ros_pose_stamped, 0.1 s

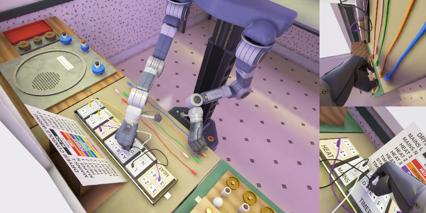R 634 71 83, 0 -1 -100, 93 37 0, 1, tips 15 35 124, 17 56 126, 7 45 63, -10 42 56, -22 42 51. L 375 295 33, -7 82 -58, -99 -11 -4, 12, tips 14 -28 124, 15 -66 126, 7 -44 74, -10 -40 66, -21 -39 60. Base. Camera 883 437 920, -47 -41 -78, -71 70 7
right_pose: {position: {x: 0.6337, y: 0.0712, z: 0.0833}, orientation: {x: 0.560, y: 0.828, z: -0.005, w: 0.004}}
right_gripper: {position: 0.0006}
right_thumb: {thumb_x: 0.0153, thumb_y: 0.0348, thumb_z: 0.1241}
right_index: {index_x: 0.0172, index_y: 0.0556, index_z: 0.1257}
right_middle: {middle_x: 0.0066, middle_y: 0.0452, middle_z: 0.0628}
right_ring: {ring_x: -0.0100, ring_y: 0.0424, ring_z: 0.0561}
right_little: {little_x: -0.0217, little_y: 0.0417, little_z: 0.0507}
left_pose: {position: {x: 0.3751, y: 0.2952, z: 0.0330}, orientation: {x: -0.667, y: 0.586, z: 0.331, w: 0.320}}
left_gripper: {position: 0.0119}
left_thumb: {thumb_x: 0.0145, thumb_y: -0.0282, thumb_z: 0.1240}
left_index: {index_x: 0.0150, index_y: -0.0663, index_z: 0.1258}
left_middle: {middle_x: 0.0066, middle_y: -0.0439, middle_z: 0.0742}
left_ring: {ring_x: -0.0097, ring_y: -0.0403, ring_z: 0.0662}
left_little: {little_x: -0.0209, little_y: -0.0388, little_z: 0.0598}
base: {forward: 0.0000, left: 0.0000, turn_left: 0.000}

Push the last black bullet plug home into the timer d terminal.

right_pose: {position: {x: 0.6333, y: 0.0676, z: 0.0866}, orientation: {x: 0.577, y: 0.814, z: 0.036, w: -0.057}}
right_gripper: {position: 0.0000}
right_thumb: {thumb_x: 0.0170, thumb_y: 0.0507, thumb_z: 0.1191}
right_index: {index_x: 0.0190, index_y: 0.0409, index_z: 0.1198}
right_middle: {middle_x: 0.0066, middle_y: 0.0452, middle_z: 0.0627}
right_ring: {ring_x: -0.0101, ring_y: 0.0427, ring_z: 0.0561}
right_little: {little_x: -0.0213, little_y: 0.0417, little_z: 0.0506}
left_pose: {position: {x: 0.3753, y: 0.2948, z: 0.0331}, orientation: {x: -0.667, y: 0.586, z: 0.332, w: 0.320}}
left_gripper: {position: 0.0118}
left_thumb: {thumb_x: 0.0146, thumb_y: -0.0275, thumb_z: 0.1240}
left_index: {index_x: 0.0148, index_y: -0.0662, index_z: 0.1258}
left_middle: {middle_x: 0.0057, middle_y: -0.0440, middle_z: 0.0737}
left_ring: {ring_x: -0.0097, ring_y: -0.0405, ring_z: 0.0665}
left_little: {little_x: -0.0207, little_y: -0.0387, little_z: 0.0598}
